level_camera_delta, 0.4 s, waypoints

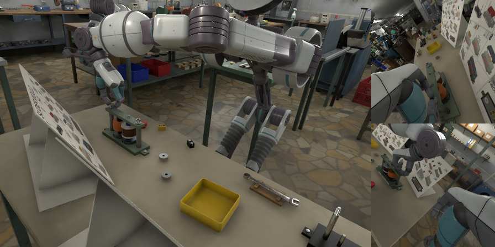R -396 311 1143, 0 100 0, -37 0 -93, 51, tips 21 22 153, 30 93 155, 6 94 154. L -248 400 857, 0 100 0, -83 0 56, 0, tips 25 -44 133, 27 -71 135, 9 -55 82. Base. Camera 514, 3 47 88, 100 -7 0

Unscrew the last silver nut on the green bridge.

R500500500500500500499t500500500i500500500m500500500 L499502500500476499500t501496499i500503499m500500500 B500500500
